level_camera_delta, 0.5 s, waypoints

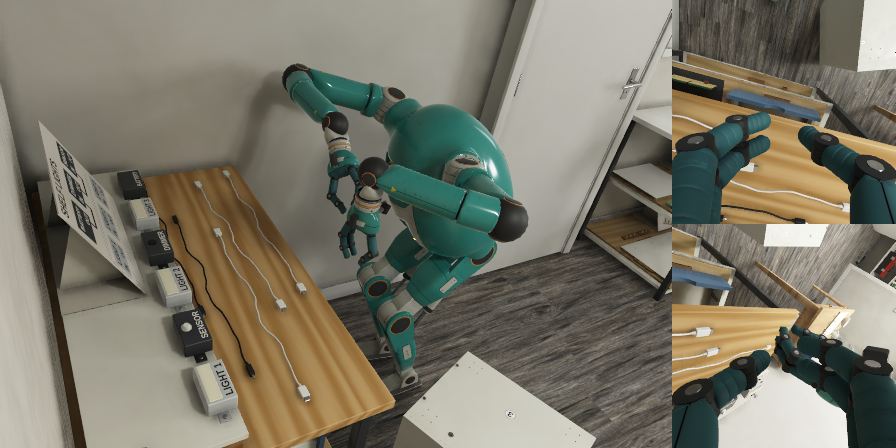R 135 783 1201, 23 56 -80, 73 -64 -24, 23, tips 0 -21 145, 12 20 147, -12 20 147. L 158 840 1067, -2 100 0, 64 1 -76, 24, tips 0 21 145, 12 -20 147, -12 -20 147. Base. Camera 985, 7 57 82, 99 -13 0

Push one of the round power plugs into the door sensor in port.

R500500500500500500501t500500500i500501500m500501500 L500500500500500500501t500500500i500500500m500500500 B534530497
